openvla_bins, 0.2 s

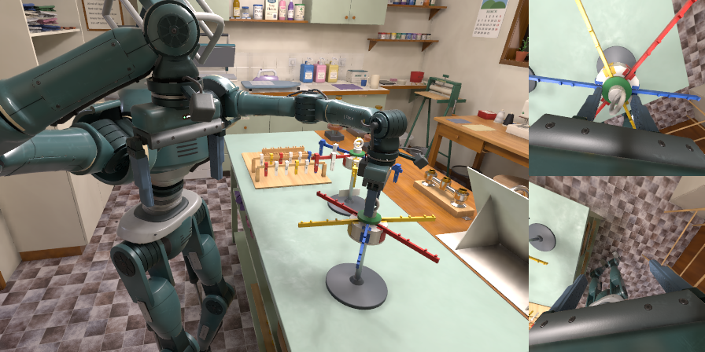R -119 10 479, -3 90 44, -69 30 -66, 110. L 266 74 798, -3 90 43, -48 37 -80, 51. Base. Camera 1511, 3 -90 -44

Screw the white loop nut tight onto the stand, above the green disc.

128 128 128 128 128 128 255 128 131 130 131 48 89 119 128 128 128
